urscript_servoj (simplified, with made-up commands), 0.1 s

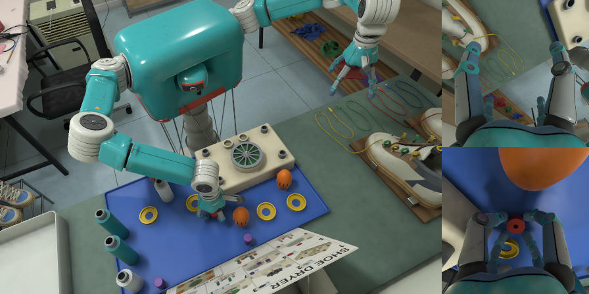R joints 100 47 -107 88 -73 62 -38, 517 -202 824, 0 0 -100, 1 -100 0, 40, tips 0 -26 123, 27 0 123, 0 27 123, -27 0 123. L joints 106 63 -77 77 -71 104 -52, 521 298 1085, 0 0 -100, 0 -100 0, 126, tips 0 73 123, 73 0 123, 0 -73 123, -73 0 123. Torso joints 367. Base. Camera 867 -316 1631, -54 27 -80, 54 84 -9
right: servoj([1.7397, 0.8271, -1.8755, 1.5304, -1.2777, 1.0874, -0.6554])
right: rq_move(175)
right: set_thumb([0.000, -0.026, 0.123])
right: set_index([0.027, 0.000, 0.123])
right: set_middle([0.000, 0.027, 0.123])
right: set_ring([-0.027, 0.000, 0.123])
left: servoj([1.8449, 1.1027, -1.3379, 1.3424, -1.2433, 1.8088, -0.8988])
left: rq_move(0)
left: set_thumb([0.000, 0.073, 0.123])
left: set_index([0.073, 0.000, 0.123])
left: set_middle([0.000, -0.073, 0.123])
left: set_ring([-0.073, 0.000, 0.123])
set_torso([0.367])
set_base([0.000, 0.000, 0.0000])

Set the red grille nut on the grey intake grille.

right: servoj([1.7302, 0.8241, -1.8766, 1.5263, -1.2836, 1.0787, -0.6535])
right: rq_move(193)
right: set_thumb([0.000, -0.021, 0.123])
right: set_index([0.022, 0.000, 0.123])
right: set_middle([0.000, 0.022, 0.123])
right: set_ring([-0.022, 0.000, 0.123])
